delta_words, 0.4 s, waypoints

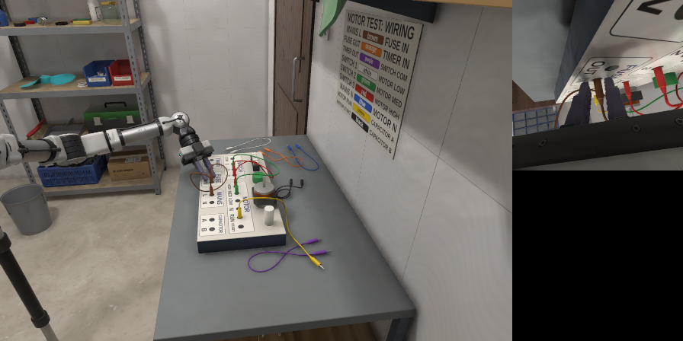R -168 573 965, 49 62 -61, 78 -1 62, 20. Base. Camera 636, -1 50 87, 100 1 0

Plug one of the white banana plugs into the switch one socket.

R left 58 up 118 away 71 tipaway 0 B500500500
